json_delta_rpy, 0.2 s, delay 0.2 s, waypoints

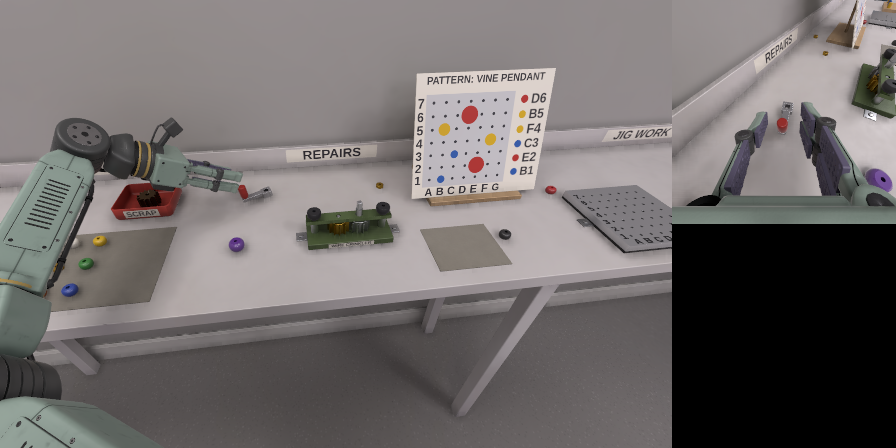R 822 229 79, 49 -69 -53, -81 -59 1, 42. Camera 240 -1 448, 76 0 -66, -1 -100 0

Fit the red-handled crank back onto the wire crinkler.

{"arm": {"position": {"x": 9.0, "y": -7.1, "z": -24.0}, "rotation": {"roll": 0.5, "pitch": 0.4, "yaw": 0.2}}}
